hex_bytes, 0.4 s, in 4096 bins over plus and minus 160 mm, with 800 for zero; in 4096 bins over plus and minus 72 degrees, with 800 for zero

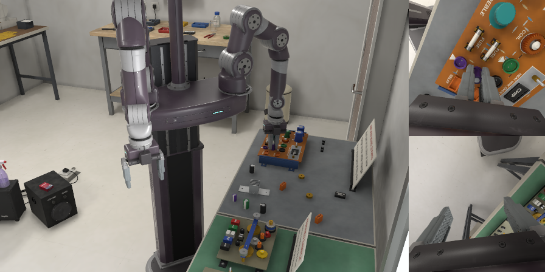R -195 692 1010, 0 100 0, 91 0 40, 94. L 296 883 1539, 0 100 1, 100 0 7, 14. Base. Camera 938, -1 47 88, 100 1 0

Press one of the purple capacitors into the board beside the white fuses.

800800800800800800000800800800800803800979800800800
